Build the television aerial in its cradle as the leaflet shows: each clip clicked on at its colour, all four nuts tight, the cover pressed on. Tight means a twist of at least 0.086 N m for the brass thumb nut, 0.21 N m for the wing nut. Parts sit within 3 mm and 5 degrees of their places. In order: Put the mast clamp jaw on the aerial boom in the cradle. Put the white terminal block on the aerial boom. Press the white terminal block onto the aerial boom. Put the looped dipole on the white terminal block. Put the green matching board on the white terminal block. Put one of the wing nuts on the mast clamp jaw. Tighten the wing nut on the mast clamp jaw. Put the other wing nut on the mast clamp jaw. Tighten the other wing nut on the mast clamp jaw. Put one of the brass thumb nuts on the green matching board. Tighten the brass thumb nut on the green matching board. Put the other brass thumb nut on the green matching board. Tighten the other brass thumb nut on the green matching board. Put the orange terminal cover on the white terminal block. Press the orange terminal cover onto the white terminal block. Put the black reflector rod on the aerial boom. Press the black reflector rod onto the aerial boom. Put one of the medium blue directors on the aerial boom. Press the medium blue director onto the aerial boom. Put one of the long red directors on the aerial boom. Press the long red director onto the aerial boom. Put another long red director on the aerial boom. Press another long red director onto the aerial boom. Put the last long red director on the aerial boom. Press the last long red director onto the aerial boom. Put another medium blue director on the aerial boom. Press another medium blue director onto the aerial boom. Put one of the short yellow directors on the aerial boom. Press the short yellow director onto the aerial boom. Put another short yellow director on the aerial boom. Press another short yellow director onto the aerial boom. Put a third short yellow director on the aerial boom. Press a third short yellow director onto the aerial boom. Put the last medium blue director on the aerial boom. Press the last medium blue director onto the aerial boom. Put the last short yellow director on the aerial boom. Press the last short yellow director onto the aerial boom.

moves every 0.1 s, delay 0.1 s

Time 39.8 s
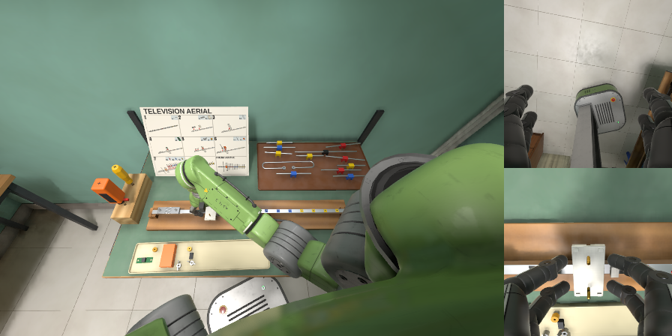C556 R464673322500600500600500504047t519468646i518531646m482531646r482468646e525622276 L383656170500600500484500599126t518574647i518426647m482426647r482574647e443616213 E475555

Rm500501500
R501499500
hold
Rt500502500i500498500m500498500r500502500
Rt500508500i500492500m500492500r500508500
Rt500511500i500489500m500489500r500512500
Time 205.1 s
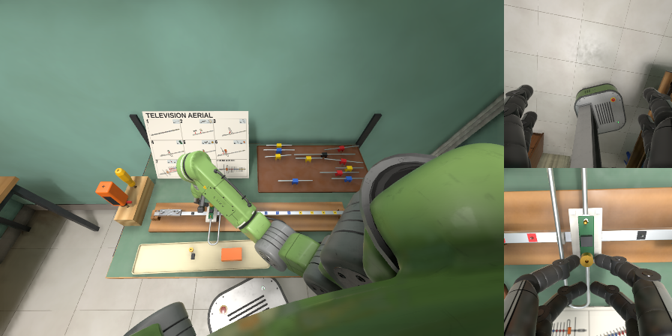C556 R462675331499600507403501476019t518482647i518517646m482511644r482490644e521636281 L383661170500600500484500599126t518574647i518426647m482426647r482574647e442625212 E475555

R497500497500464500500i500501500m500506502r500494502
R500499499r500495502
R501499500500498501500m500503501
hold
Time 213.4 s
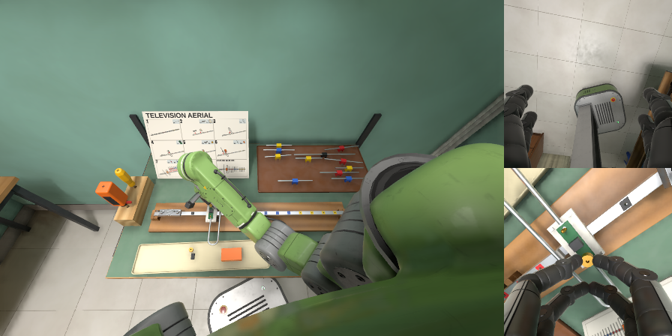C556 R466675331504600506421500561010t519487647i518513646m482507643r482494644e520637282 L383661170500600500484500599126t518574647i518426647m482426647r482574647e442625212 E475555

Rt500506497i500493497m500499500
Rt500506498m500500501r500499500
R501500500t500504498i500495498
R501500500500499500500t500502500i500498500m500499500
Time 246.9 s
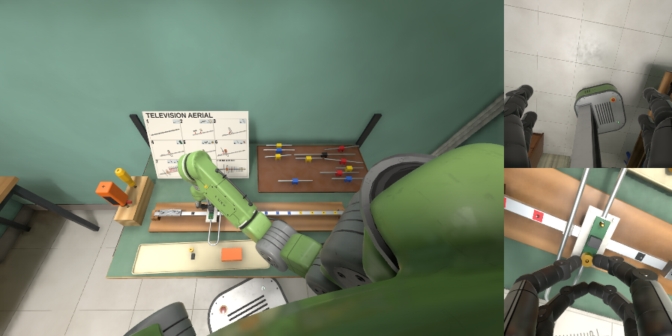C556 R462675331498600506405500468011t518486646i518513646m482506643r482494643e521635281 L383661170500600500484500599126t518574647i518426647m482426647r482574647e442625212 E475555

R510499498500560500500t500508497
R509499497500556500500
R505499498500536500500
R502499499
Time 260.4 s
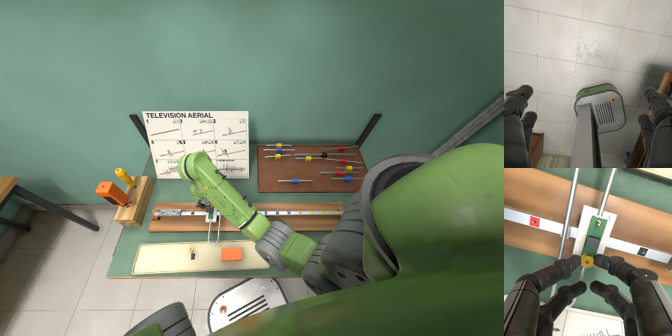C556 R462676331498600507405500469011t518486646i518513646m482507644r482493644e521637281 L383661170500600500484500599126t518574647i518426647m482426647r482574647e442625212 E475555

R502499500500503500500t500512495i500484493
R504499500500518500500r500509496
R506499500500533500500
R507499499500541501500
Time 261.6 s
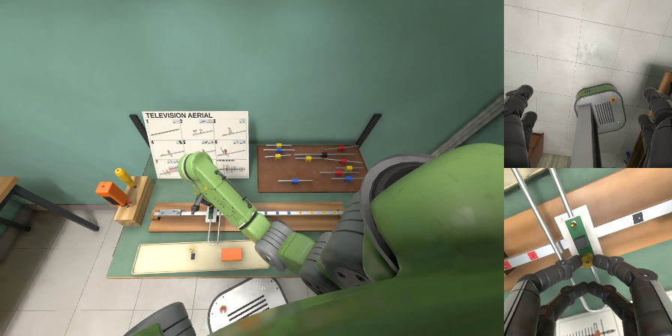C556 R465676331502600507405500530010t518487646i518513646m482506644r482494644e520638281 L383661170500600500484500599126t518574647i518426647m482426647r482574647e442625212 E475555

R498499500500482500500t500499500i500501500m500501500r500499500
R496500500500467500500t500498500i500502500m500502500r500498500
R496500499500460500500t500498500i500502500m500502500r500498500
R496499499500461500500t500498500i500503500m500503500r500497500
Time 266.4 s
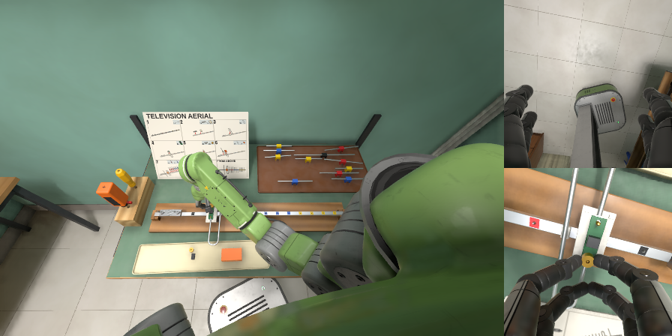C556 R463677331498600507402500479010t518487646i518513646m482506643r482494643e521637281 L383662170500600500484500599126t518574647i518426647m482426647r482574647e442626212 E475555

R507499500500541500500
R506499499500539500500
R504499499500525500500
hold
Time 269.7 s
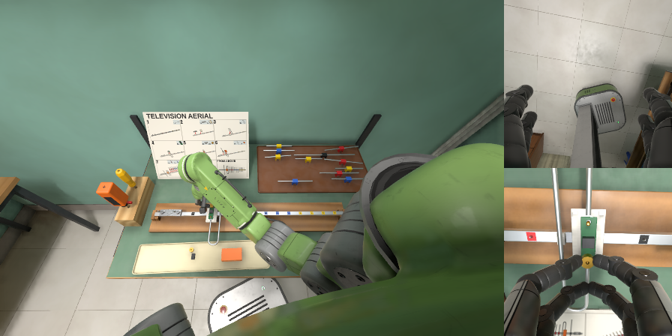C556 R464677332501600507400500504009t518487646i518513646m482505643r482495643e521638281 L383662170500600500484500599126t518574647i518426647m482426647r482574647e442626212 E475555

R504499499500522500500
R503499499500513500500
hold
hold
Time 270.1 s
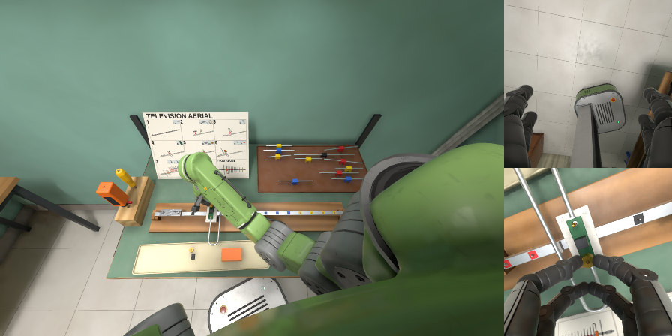C556 R465677331502600507405500530009t518487646i518513646m482505643r482495643e520638281 L383662170500600500484500599126t518574647i518426647m482426647r482574647e442626212 E475555

Rt500510495i500484493m500489495r500511495
R501500500500499500500t500504498i500494498m500496498r500504498
Rt500499500i500501500m500501500r500499500
Rt500499500m500501500r500499500
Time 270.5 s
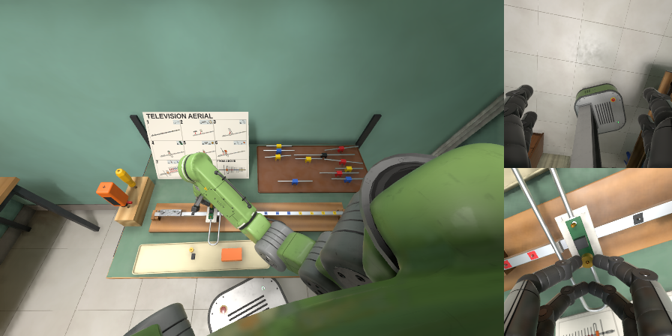C556 R465677331502600507404500529011t518486646i518513646m482506644r482494644e520638282 L383662170500600500484500599126t518574647i518426647m482426647r482574647e442626212 E475555

Rt500499500i500502500m500502500r500498500
Rt500498500i500502500m500502500r500498500
Rt500497500i500503500m500503500r500497500
Rm500502500r500498500
Rt501499500m500506501r500494501
Rm500507502r500493502
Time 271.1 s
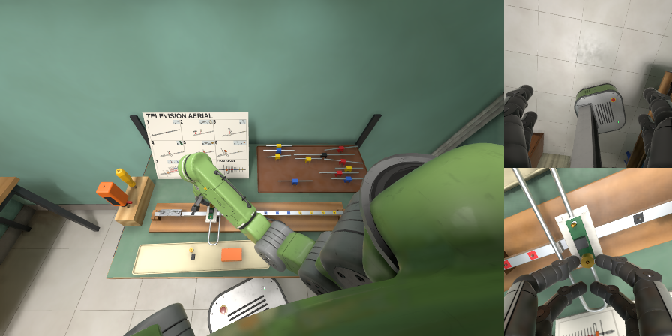C556 R465677331502600507404500529019t518482646i518517646m482510644r482490644e520638281 L383662170500600500484500599126t518574647i518426647m482426647r482574647e442626212 E475555

R501498499t501498500i500503500m500508502r500492502
R501490498500499501500t500497500m500506501r500493501
R499483494501496501500m500504501r500496501
R493482482503488502500m500503501r500497501
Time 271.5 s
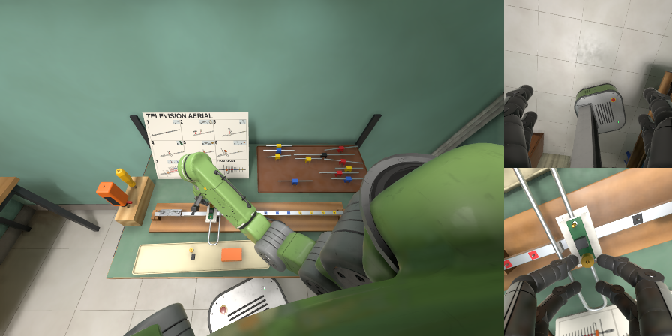C556 R465674331502600507404500528023t518480646i518520646m482518646r482482646e520637281 L383662170500600500484500599126t518574647i518426647m482426647r482574647e442626212 E475555

R486486469505479503500
R481498458507473503500
R478510454509470503500
R477517452509469502500
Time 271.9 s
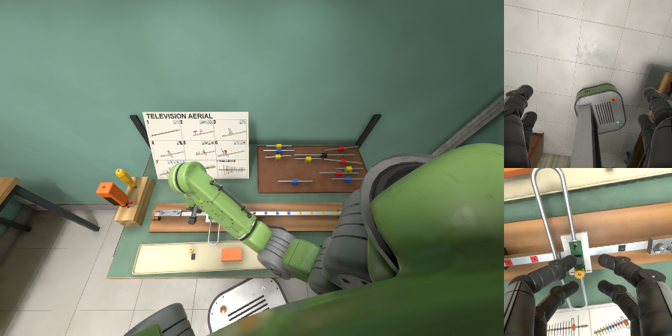C556 R459670320496599513400495502025t518480646i518520646m482520647r482480647e523639275 L383662170500600500484500599126t518574647i518426647m482426647r482574647e442626212 E475555

R477518453510469502500
R479519456510472502500
R482518461509475501500
R487515472507481501500
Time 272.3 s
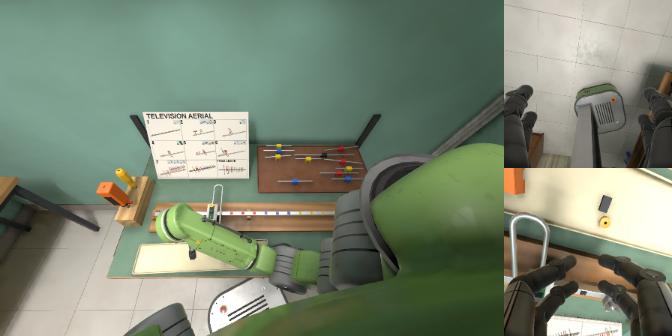C555 R448679299484596525411497454025t518480646i518520646m482520647r482480647e529644266 L383662170500600500484500599126t518574647i518426647m482426647r482574647e442626212 E475555

R492512483504489501500
R497507493502495501500
R500503498
hold
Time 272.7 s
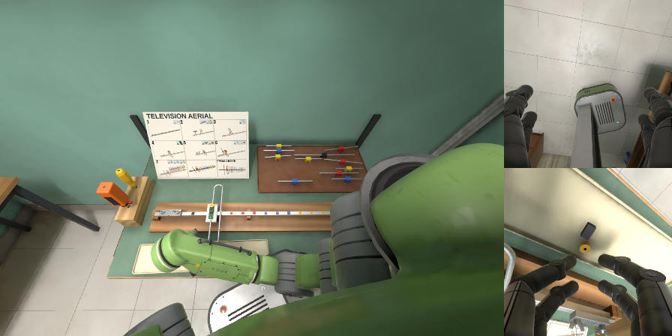C555 R445683292480594528419500442025t518480646i518520646m482520647r482480647e531645265 L383662170500600500484500599126t518574647i518426647m482426647r482574647e442626212 E475555

hold
hold
hold
R502506501e499507501
R502512502
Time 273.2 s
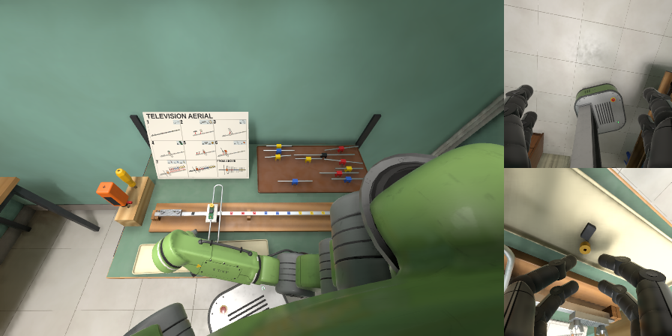C555 R445683292480594528419500442025t518480646i518520646m482520647r482480647e531646265 L383662170500600500484500599126t518574647i518426647m482426647r482574647e442626212 E475555

R502515502
R502513502
R502509501
hold
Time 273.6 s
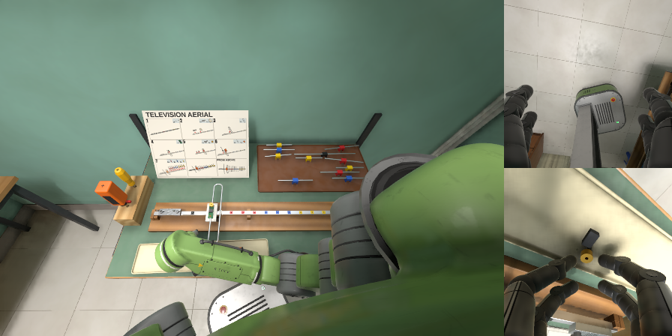C556 R445688293480594528419500442025t518480646i518520646m482520647r482480647e532646265 L383661170500600500484500599126t518574647i518426647m482426647r482574647e442624212 E475555

R501500500500500500500
hold
Rt500502501i500498501m500497500r500503500
Rt500504501i500496501m500495500r500505500
Rt500505500m500494500r500505500
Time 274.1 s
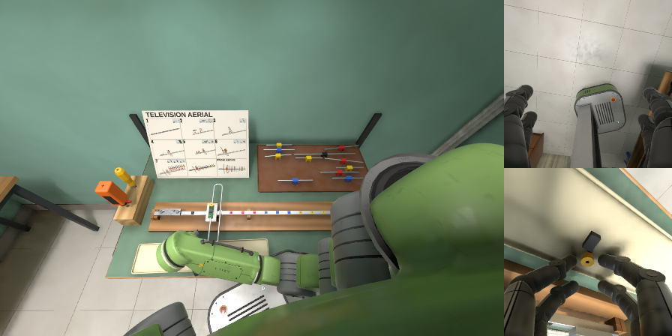C555 R445688293480594528419500442023t518480647i518520647m482519647r482481647e532646265 L383661170500600500484500599126t518574647i518426647m482426647r482574647e442624212 E475555

Rt500506500i500494500m500494500r500506500
Rt500502499i500497499m500498499r500502499
Rt500506498i500491497m500492497r500508497
R501500500t500510496i500485494m500486494r500514494
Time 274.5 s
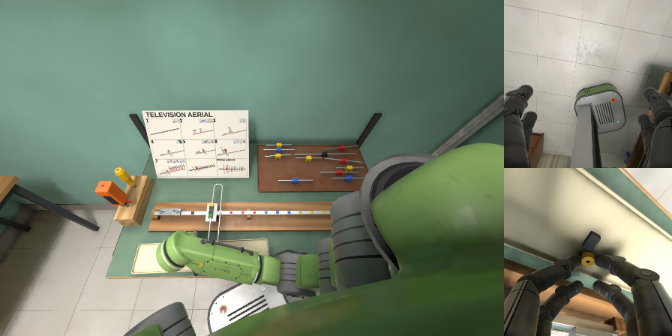C555 R445688293480594528419500442013t518486646i518515646m482512646r482487646e532646265 L383661170500600500484500599126t518574647i518426647m482426647r482574647e442624212 E475555

Rt500511496m500486495r500514495
Rt500506498i500492497m500496499r500504499
Rt500505498i500494498m500500501r500500501
hold
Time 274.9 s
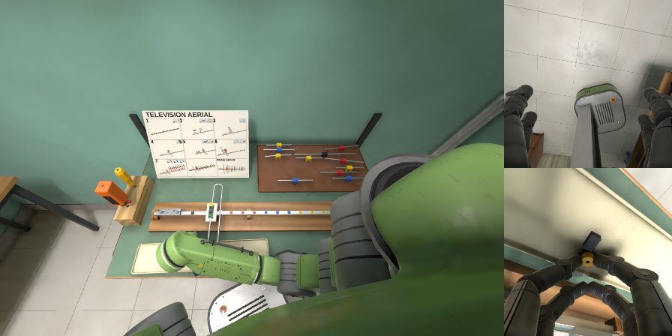C555 R445688293480594528419500442011t518487646i518513646m482507644r482493644e532646265 L383661170500600500484500599126t518574647i518426647m482426647r482574647e442624212 E475555

Rt500504499
Rm500500499r500500499
Ri500495499
R501500501t500504499m500501500r500499500
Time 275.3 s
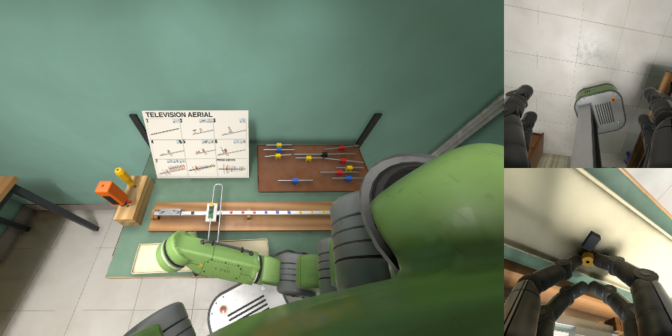C555 R445688293480594528419500442011t518487647i518514646m482507644r482492644e532646265 L383661170500600500484500599126t518574647i518426647m482426647r482574647e442624212 E475555

Rt500503499
hold
hold
R501490501500497498500
R503481502500493497500
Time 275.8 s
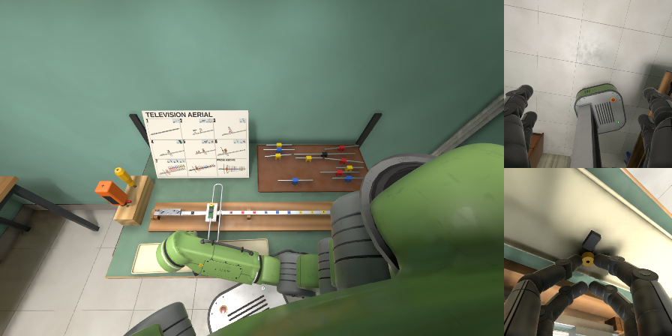C555 R445688293480594528419500441011t518487647i518514647m482508645r482492645e532645265 L383661170500600500484500599126t518574647i518426647m482426647r482574647e442624212 E475555

R505478504500483494500
R508482506499474490500
R508486508499468488500
R509491508499465487500
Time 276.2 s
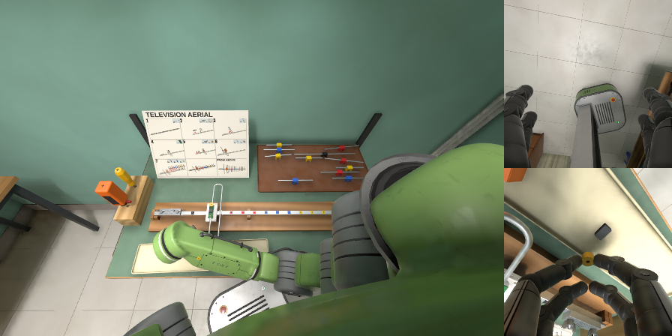C555 R447679295483596522439507421011t518487647i518514647m482508645r482492645e529643267 L383661170500600500484500599126t518574647i518426647m482426647r482574647e442624212 E475555

R509493508498464488500t500504498i500494498m500499500r500501500
R509494508498464489500t500506498i500492497m500497499r500503499
R509494509497464491500i500491497
R510494509496463492500t500506498m500497499r500503499
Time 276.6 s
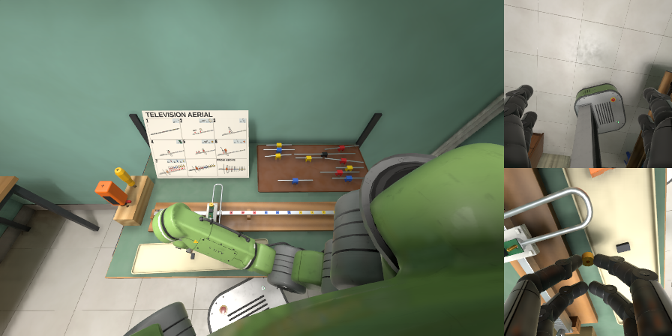C556 R450677298490599513482511402011t518487647i518514647m482507645r482492645e527641268 L383661170500600500484500599126t518574647i518426647m482426647r482574647e442624212 E475555

R510493508496463492500
R510493508496463493500i500492497m500499499r500502499
R509494508495463494500t500505498i500493498m500499500r500501500
R510494508494462495500i500494498m500500501r500500501
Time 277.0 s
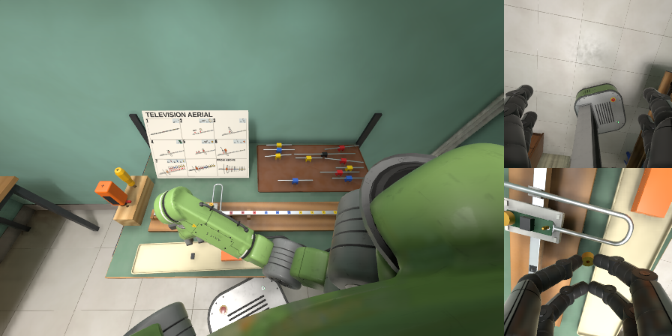C556 R455674302497600502542503409011t518487647i518514647m482507644r482493644e524634272 L383661170500600500484500599126t518574647i518426647m482426647r482574647e442624212 E475555

R509494508493463496500t500504498
R510494508493463497500
R510494508492463499500t500503499i500495498m500501500r500499500
R510494508491463500500i500496499m500502500r500498500
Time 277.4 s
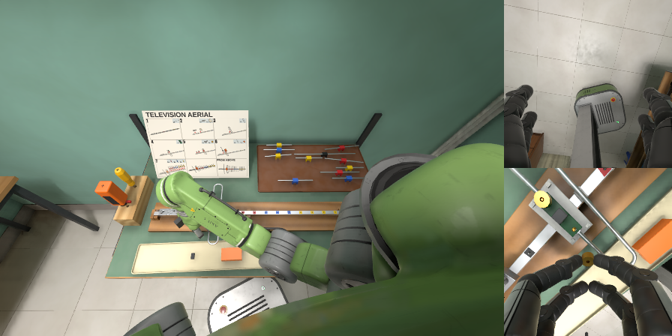C556 R458672305504600492583492444011t518487646i518514647m482507646r482492646e522627275 L383661170500600500484500599126t518574647i518426647m482426647r482574647e442624212 E475555

R509493508491463500500
R510493508491463501500t500503499
R510494508490464502500i500495498m500500499r500501500
R510494508489465503500t500504498i500494497m500499499
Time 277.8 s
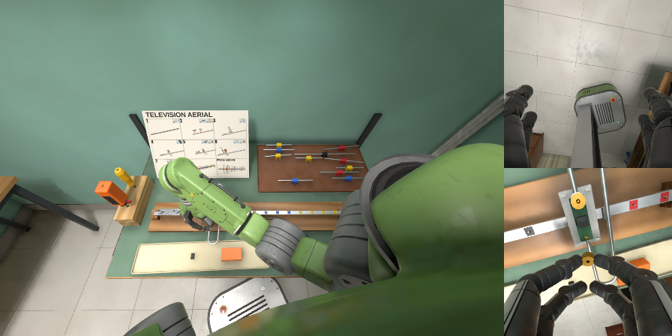C556 R462669308511598482599489496012t518487647i518514647m482509646r482491646e520618279 L383661170500600500484500599126t518574647i518426647m482426647r482574647e442624212 E475555

R509495508489466504500i500493497m500498499r500502499
R509496507490469504500t500505499m500498500r500502499
R507500505492477504500t500507498i500491497m500496499r500504498
R505503503495485503500t500508497i500489496m500494498r500505498
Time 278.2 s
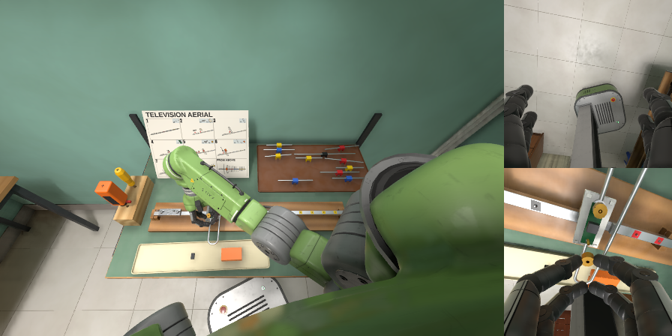C556 R466667311516595473591497542011t518487647i518514646m482508645r482492645e518610282 L383661170500600500484500599126t518574647i518426647m482426647r482574647e442624212 E475555

R503503502497493501500t500507497i500490496m500496498r500504498e498493503 Le500501500
R502501500499498500500t500504498i500495498m500501500r500499500
hold
hold
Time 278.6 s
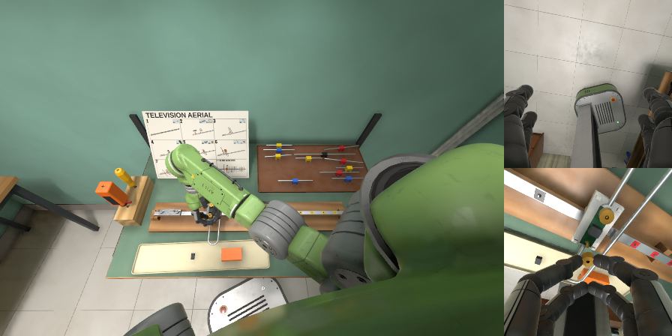C556 R467669311518594470586500551011t518487647i518514646m482507645r482493645e517609283 L383661170500600500484500599126t518574647i518426647m482426647r482574647e442625212 E475555

R501499500i500494498
R500500501
R499502503500499501500
R499503503
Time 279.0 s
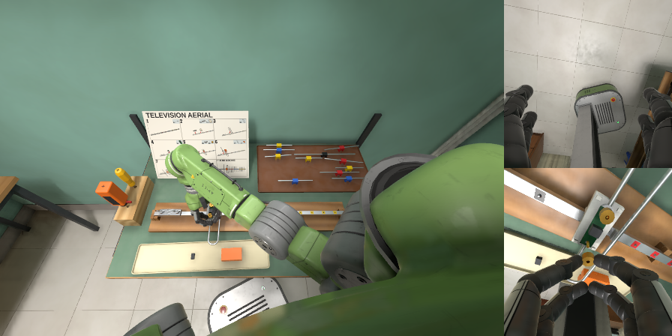C556 R466669312518594471586500551011t518487646i518514646m482508645r482492645e516609284 L383661170500600500484500599126t518574647i518426647m482426647r482574647e442625212 E475555

R500503503
R501503501
R501503500
R501503499
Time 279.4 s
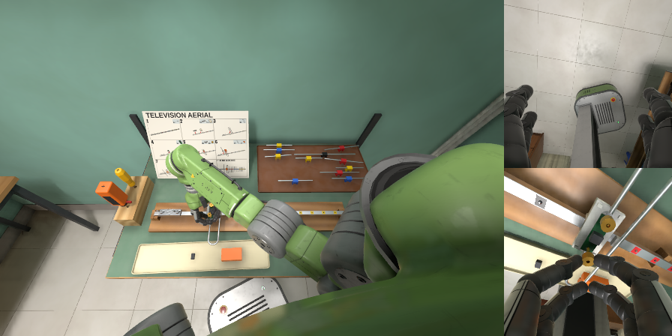C556 R466671313517594471586500551011t518487646i518514646m482508645r482492645e516610284 L383661170500600500484500599126t518574647i518426647m482426647r482574647e442625212 E475555

hold
R502503500
R502504500
R501504500
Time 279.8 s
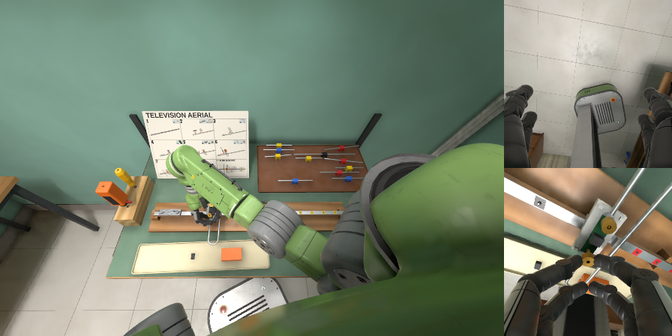C556 R466672313517594471586500551011t518487646i518514646m482508645r482492645e516611284 L383661170500600500484500599126t518574647i518426647m482426647r482574647e442625212 E475555

R501503500
R501502499
R501501499
hold
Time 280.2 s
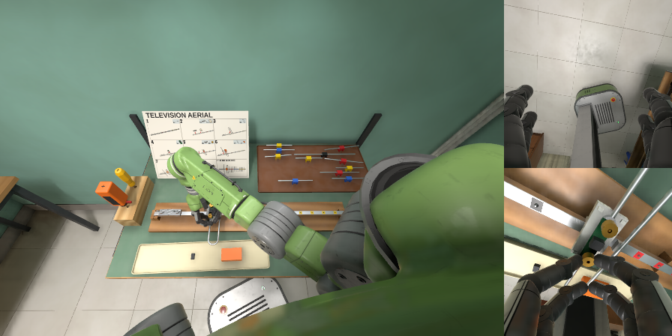C556 R466674313517594471586500551011t518487646i518514647m482508645r482492645e516612284 L383661170500600500484500599126t518574647i518426647m482426647r482574647e442625212 E475555

hold
R499500499501522500500i500492498m500499500r500502500
R497500499501544500500t500503499i500493498r500501500
R497500499500553501500
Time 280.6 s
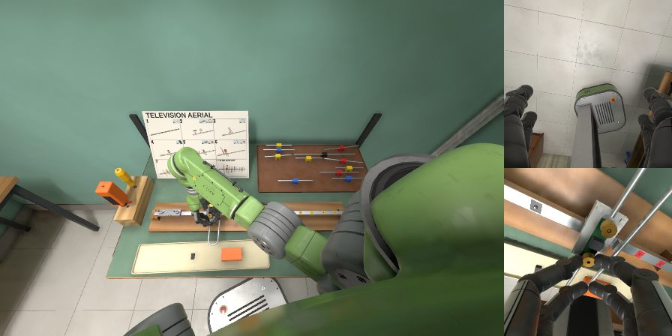C556 R465674312511594469595500533011t518488646i518515647m482507645r482492645e519616283 L383661170500600500484500599126t518574647i518426647m482426647r482574647e442625212 E475555

R497500500499554501500t501504499i500492497r500501499
R496500501499554501500i500491497m500498499r500502499
R496500501499551500500t500505498
R498500501500533500500
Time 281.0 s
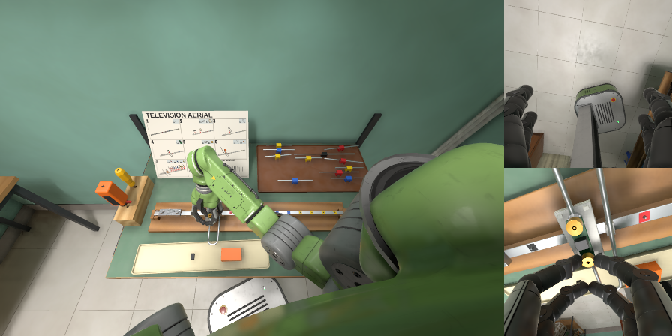C556 R462674313486594470590500457011t519487647i518514646m482507645r482493644e527628279 L383661170500600500484500599126t518574647i518426647m482426647r482574647e442625212 E475555

R500500500500513500500
Rt500504499i500494498m500499500r500501500
Rm500501500r500499500
R501500500t500503499i500496499
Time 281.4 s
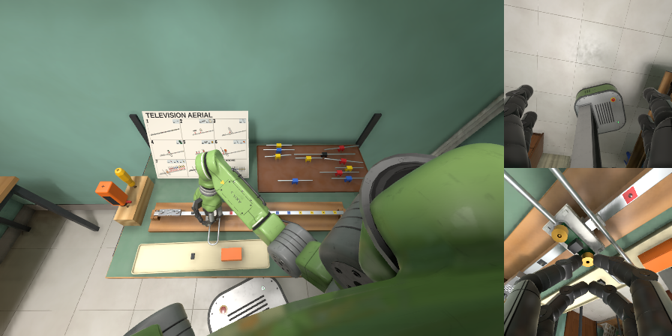C556 R461674313480594473580500440011t518487647i518514646m482508645r482492645e528630277 L383661170500600500484500599126t518574647i518426647m482426647r482574647e442625212 E475555

Rt500501500i500498500m500499500r500501500
R501500499501497500500t500499500i500501500m500499500r500501500
R502500498508487498500t500498500m500501500r500499500
R503501496514477495500t500498500i500502500m500502500r500498500
R503501495517472492500t500498500i500502500m500503500r500497500
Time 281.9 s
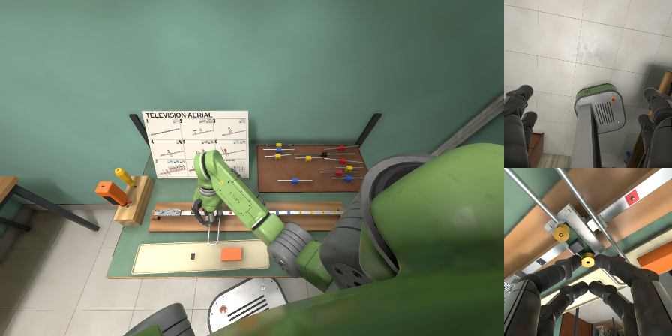C556 R462674313485597478587502451014t518485647i518515647m482508645r482492645e528628276 L383661170500600500484500599126t518574647i518426647m482426647r482574647e442625212 E475555

R503500495516469492500t500496500i500503500m500504500r500496500
R506500496511458495500t500498499m500506500r500495500
R509500499504447498500m500506501r500494501
R510500502500441500500m500506502r500495502
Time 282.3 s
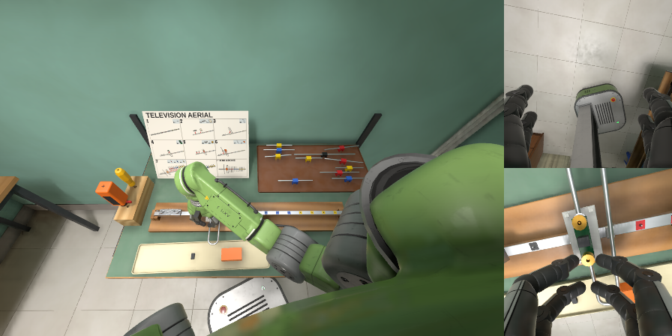C555 R464674312501600494600500504020t518482647i518518647m482513645r482488645e527624274 L383661170500600500484500599126t518574647i518426647m482426647r482574647e442625212 E475555

R509499503500444500500r500496502
R505499502500464500500r500497501
hold
Rm500501500
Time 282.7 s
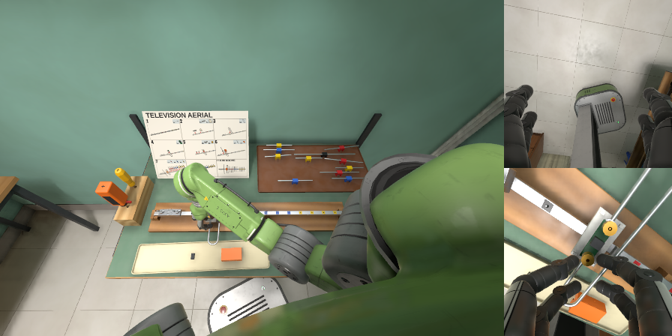C556 R466674312504600495579500562020t518482646i518518647m482517647r482483647e528621273 L383661170500600500484500599126t518574647i518426647m482426647r482574647e442625212 E475555

hold
Rt500502501i500497500m500497500r500503500
R502500500t500504501i500494500m500495500r500505500
Rt500504500
Ri500495499m500496499r500504499
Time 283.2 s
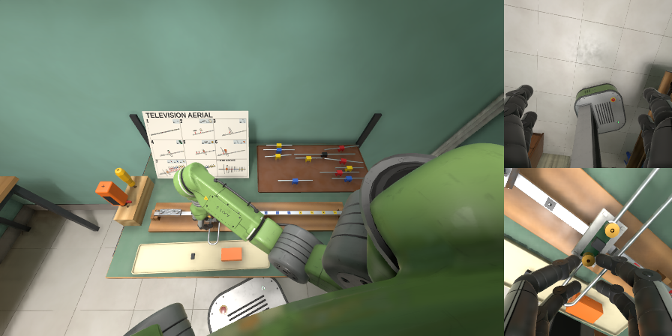C556 R467674313504600495578500563016t518484647i518516647m482516647r482484647e528621273 L383661170500600500484500599126t518574647i518426647m482426647r482574647e442625212 E475555

Rt500505497i500492496m500492497r500507497
Rt500509496i500487494m500489495r500511495
R500500499500504500500
R498499498500525500500t500509497i500487495m500493497r500507497
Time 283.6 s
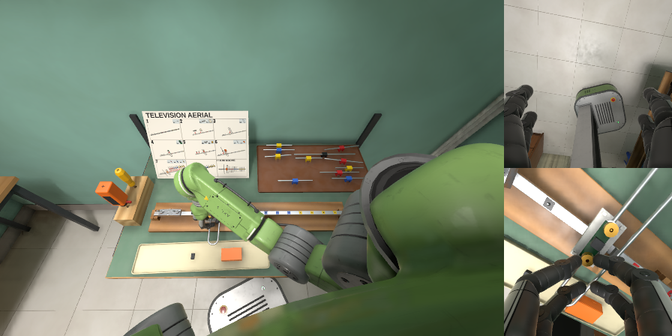C556 R467674313504600495578500562011t518486646i518513646m482506644r482493644e528621273 L383661170500600500484500599126t518574647i518426647m482426647r482574647e442625212 E475555

R495499497500547501500
R493499498500558501500
R493500499500560500500
R493499502500560500500
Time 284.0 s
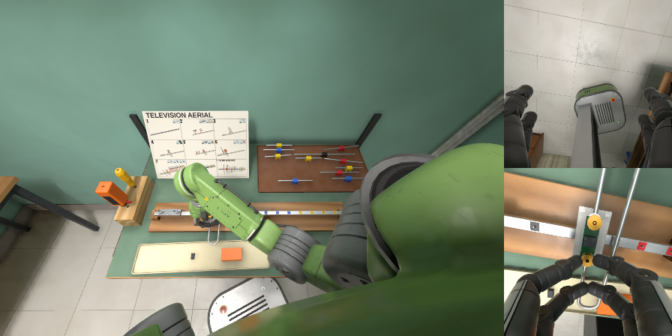C556 R464674312500600494600500501011t518487646i518513646m482506643r482493643e527626274 L383661170500600500484500599126t518574647i518426647m482426647r482574647e442625212 E475555

R494499503500556501500
R497500502500536501500t501508497i500489496m500496499r500504499
R500500500500514500500
R501499500
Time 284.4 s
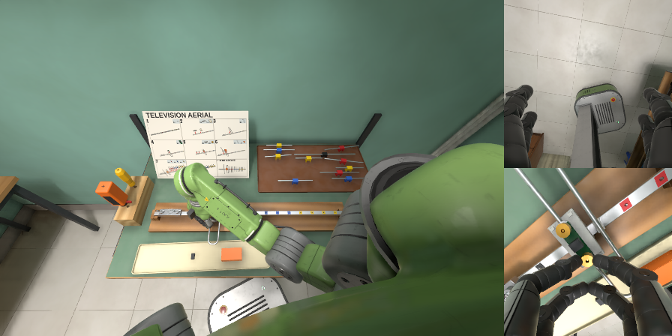C556 R461674312496600495580500440011t518486646i518513646m482506644r482493644e527629274 L383661170500600500484500599126t518574647i518426647m482426647r482574647e442625212 E475555

Rt500507497i500490496m500497498
Rt500505498i500493497m500498499r500502499
R501500500500499500500t500502499i500497499m500499499r500501499
R502500499500495500500t500499500i500501500m500501500r500499500
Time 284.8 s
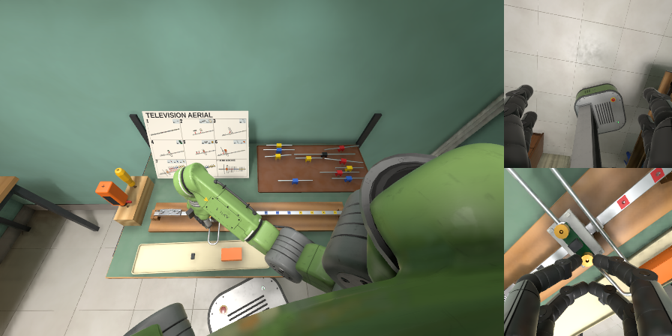C556 R461674313496600495580500440011t519486646i518513646m482506644r482493644e526629274 L383661170500600500484500599126t518574647i518426647m482426647r482574647e442625212 E475555

R505499498500475500500i500501500r500499500
R508499498500454500500t500498500i500502500m500502500r500498500
R509500498500443500500t500498500i500502500m500503500r500497500
R510500499500440500500t500497500i500503500m500503500r500497500
